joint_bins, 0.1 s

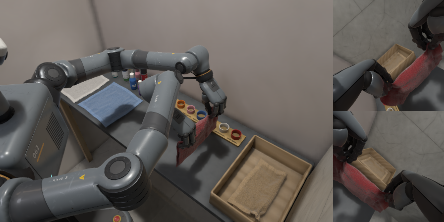R joints 98 23 -79 80 -113 102 -67, 527 76 234, -1 -1 -100, 77 -64 0, 0, tips 18 45 120, 25 60 125, 6 62 125, -13 53 121. L joints 50 58 -35 96 83 -71 -11, 642 195 231, -2 1 -100, -63 78 2, 0, tips 17 -46 121, 25 -59 125, 6 -56 124, -13 -51 120. Torso joints 667. Base. Camera 465 -453 933, 1 69 -72, 100 -6 -4

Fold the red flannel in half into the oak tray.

127 127 128 125 128 126 126 0 128 128 128 128 128 128 128 128 128 128 128 128 130 125 126 123 128 128 126 0 128 128 128 128 128 128 128 128 128 128 128 128 128 135 128 127
